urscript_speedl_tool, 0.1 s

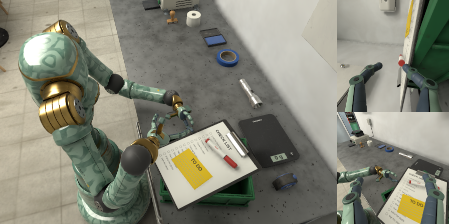R 10 563 373, 46 37 80, 87 0 -50, 83, tips 0 -50 96, 0 49 97. L 86 755 486, 42 -14 -90, 7 99 -13, 29, tips 0 20 96, 0 -20 97. Camera 1762, 0 81 59, 100 0 0

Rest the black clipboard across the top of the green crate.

speedl(in_tool([0.000, 0.000, 0.000, 0.00, 0.00, 0.00]), a=5) # right
rq_move(0) # right
set_thumb([0.000, 0.000, 0.000]) # right
set_index([0.000, 0.000, 0.000]) # right
speedl(in_tool([-0.005, -0.043, -0.147, -0.06, -0.01, -0.08]), a=5) # left
rq_move(156) # left
set_thumb([0.000, 0.000, 0.000]) # left
set_index([0.000, 0.000, 0.000]) # left
